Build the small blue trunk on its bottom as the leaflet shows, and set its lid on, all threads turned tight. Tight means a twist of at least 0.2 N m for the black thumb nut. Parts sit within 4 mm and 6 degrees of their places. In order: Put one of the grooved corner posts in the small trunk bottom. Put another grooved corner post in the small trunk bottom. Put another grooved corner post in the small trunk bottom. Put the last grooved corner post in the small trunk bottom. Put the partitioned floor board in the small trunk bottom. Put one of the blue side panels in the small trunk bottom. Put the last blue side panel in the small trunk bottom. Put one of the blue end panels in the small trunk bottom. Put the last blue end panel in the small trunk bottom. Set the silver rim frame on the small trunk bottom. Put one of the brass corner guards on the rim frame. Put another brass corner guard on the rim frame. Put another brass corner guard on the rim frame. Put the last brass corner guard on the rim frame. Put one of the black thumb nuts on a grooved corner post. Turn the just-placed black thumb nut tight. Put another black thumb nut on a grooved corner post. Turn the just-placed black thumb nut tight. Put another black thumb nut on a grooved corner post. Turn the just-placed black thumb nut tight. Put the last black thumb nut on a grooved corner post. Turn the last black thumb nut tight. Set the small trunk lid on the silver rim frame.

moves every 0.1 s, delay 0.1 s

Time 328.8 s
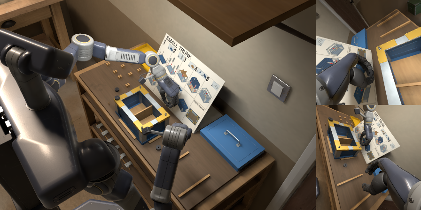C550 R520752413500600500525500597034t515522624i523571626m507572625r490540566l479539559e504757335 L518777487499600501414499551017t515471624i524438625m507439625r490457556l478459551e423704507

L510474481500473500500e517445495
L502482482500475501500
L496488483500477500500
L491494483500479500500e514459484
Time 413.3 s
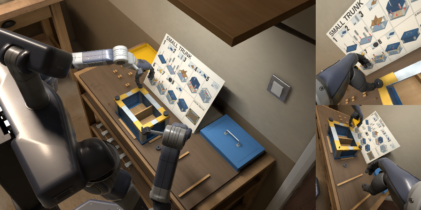C550 R520752413500600500525500597034t515522624i523571626m507572625r490540566l479539559e503756335 L488771520500600500424500436055t511489624i524420626m506420625r490460566l479461560e390728502

L509500489500497500500t506495500e511498503
L504500486500497500500t507499500
L499499484t506502500
L494500485500498500500t504505500
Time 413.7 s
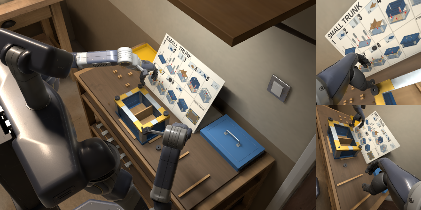C550 R520752413500600500525500597034t515522624i523571626m507572625r490540566l479539559e503756335 L492771516500600500426500433046t517481624i524420626m506420625r490460566l479461560e393728503

L490500491500497500500t500505500
L488500495500497500500t498506500
L487500500t496504500
L487500504500498500500t495505500
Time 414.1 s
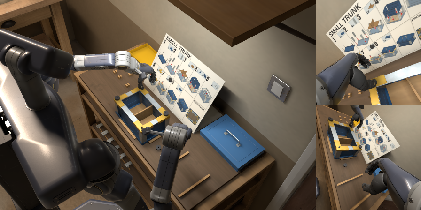C550 R520752413500600500525500597034t515522624i523571626m507572625r490540566l479539559e503756335 L488771513500600500429500430050t520485624i524420626m506420625r490460566l479461560e389730502

L489500509500497501500t493503500
L492500512t492501500
L496499514501498500500t492498500
L501499513t494495500
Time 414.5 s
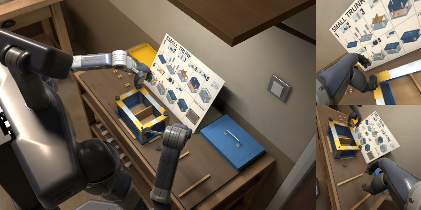C550 R520752412500600500525500597034t515522624i523571626m507572625r490540566l479539559e503756335 L484771516499600500431500428058t515493624i524420626m506420625r490460566l479461560e387730501

L507499509500498500500t498494500
L511499506500497500500t500495500e512496504
L512499501t502496500e513496504
L511499496500498499500t504497500e513497503
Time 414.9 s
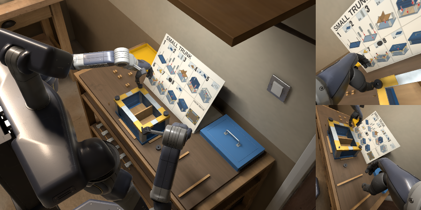C550 R520752413500600500525500597034t515522624i523571626m507572625r490540566l479539559e503756335 L487771521499600500434500425052t509487624i524420626m506420625r490460566l479461560e391728503

L508499491500497499500t505499501e511500501
L505499487500498500500t506502501
L501500485500498500500t507504501
L496500485500498500500t507508501
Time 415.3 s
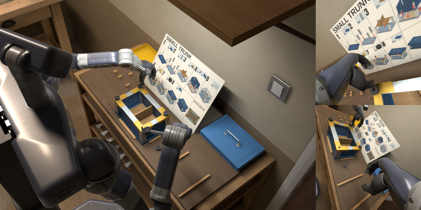C550 R520752413500600500525500597034t515522624i523571626m507572625r490540566l479539559e503756335 L490771518500600500436500423044t512479624i524420626m506420625r490460566l479461560e395729503

L491501487500498500500t505510501
L488501492500497500500t501512500
L486500497t498511500
L486500503500498500500t497506500
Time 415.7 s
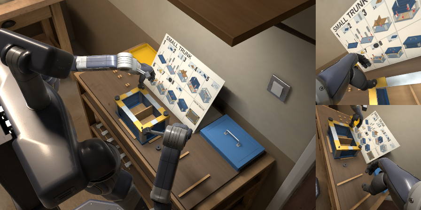C550 R520752412500600500525500597034t515522624i523571626m507572625r490540566l479539559e503756335 L487771513500600500439500421053t519488625i524420626m506420625r490460566l479461560e392730501

L489500507500498500500t496503500
L492500509500498500500t496500500
L496499510500497500500t496497500
L500499510t497495500
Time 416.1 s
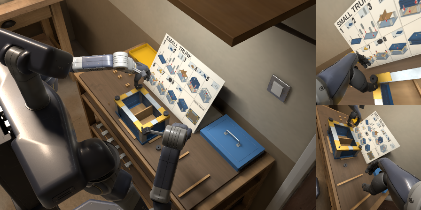C550 R520752413500600500525500597034t515522624i523571626m507572625r490540566l479539559e503756335 L483771517500600500442500419059t516494625i524420626m506420625r490460566l479461560e389731501

L505499509500498500500t499494500
L509499508501498500500t500492500e512494505
L512499504501498500500t502491500
L513499498500497500500t505490500
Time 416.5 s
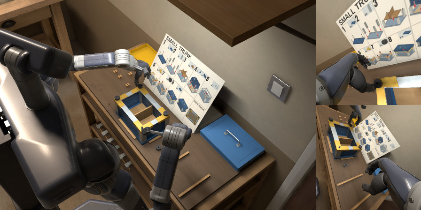C550 R520752413500600500525500597034t515522624i523571626m507572625r490540566l479539559e503756335 L485771521500600500444500417057t510491624i524420626m506420625r490460566l479461560e392729502

L511500492t507492500
L508500487500498500500t508497500
L503500484500497500500t507501500
L498500484t506505500
